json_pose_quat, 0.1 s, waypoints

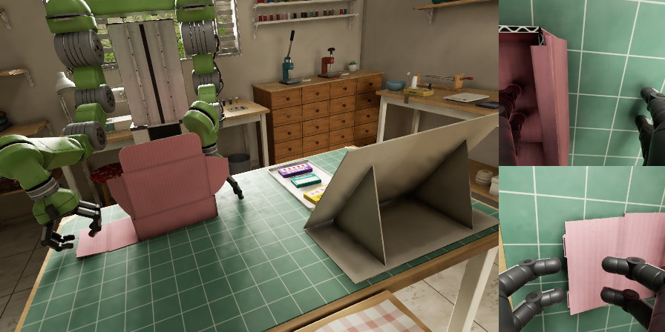R 516 -218 19, -4 22 -97, -18 96 22, 39, tips 18 -28 131, 18 28 130, -18 28 130, -18 -28 131. L 460 137 14, 1 2 -100, -17 99 1, 126, tips 19 74 147, 18 -76 146, -18 -76 146, -18 74 147. Base. Camera 1206 87 453, -89 19 -41, 25 96 -9
{"right": {"position": [0.516, -0.218, 0.019], "rotation": [0.012, 0.093, -0.989, -0.112], "gripper": 0.039, "thumb": [0.018, -0.028, 0.131], "index": [0.018, 0.028, 0.130], "middle": [-0.018, 0.028, 0.130], "ring": [-0.018, -0.028, 0.131]}, "left": {"position": [0.460, 0.137, 0.014], "rotation": [0.004, -0.083, 0.997, 0.007], "gripper": 0.126, "thumb": [0.019, 0.074, 0.147], "index": [0.018, -0.076, 0.146], "middle": [-0.018, -0.076, 0.146], "ring": [-0.018, 0.074, 0.147]}, "base": [0.000, 0.000, 0.000]}

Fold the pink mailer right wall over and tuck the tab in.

{"right": {"position": [0.516, -0.213, 0.006], "rotation": [0.011, 0.092, -0.990, -0.108], "gripper": 0.040}, "left": {"position": [0.455, 0.137, -0.001], "rotation": [-0.001, -0.087, 0.995, 0.043], "index": [0.018, -0.071, 0.148], "middle": [-0.018, -0.073, 0.147]}}
